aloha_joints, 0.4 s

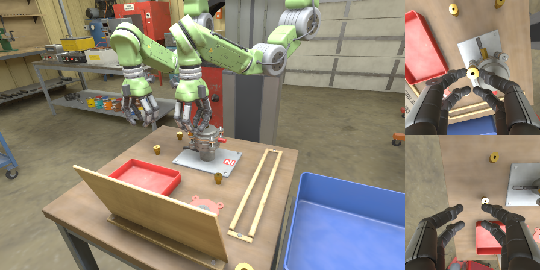R joints 3 -13 45 86 106 163 13, 452 -216 946, 0 0 -100, 0 100 0, 32, tips 18 -24 146, 18 24 147, -18 24 146, -18 -24 146. L joints -30 -4 48 70 116 153 126, 452 -14 955, 0 0 -100, -94 34 0, 18, tips 18 17 147, 18 -17 147, -18 -10 144, -18 9 144. Torso joints 788. Base. Camera 975 296 1251, -78 -42 -47, -45 89 -5
[-0.519, -0.065, 0.842, 1.230, 2.019, 2.666, 2.194, 0.14, 0.018, 0.017, 0.147, 0.018, -0.017, 0.147, -0.018, -0.010, 0.144, -0.018, 0.009, 0.144, 0.049, -0.219, 0.781, 1.499, 1.854, 2.852, 0.231, 0.25, 0.018, -0.024, 0.146, 0.018, 0.024, 0.147, -0.018, 0.024, 0.146, -0.018, -0.024, 0.146, 0.788, 0.000, 0.000, 0.000]

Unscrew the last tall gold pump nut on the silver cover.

[-0.520, -0.061, 0.900, 1.139, 2.080, 2.597, 1.793, 0.17, 0.018, 0.020, 0.147, 0.018, -0.019, 0.147, -0.018, -0.011, 0.144, -0.018, 0.011, 0.144, 0.049, -0.218, 0.781, 1.499, 1.855, 2.852, 0.231, 0.26, 0.018, -0.024, 0.146, 0.018, 0.025, 0.146, -0.018, 0.024, 0.146, -0.018, -0.024, 0.146, 0.788, 0.000, 0.000, 0.000]
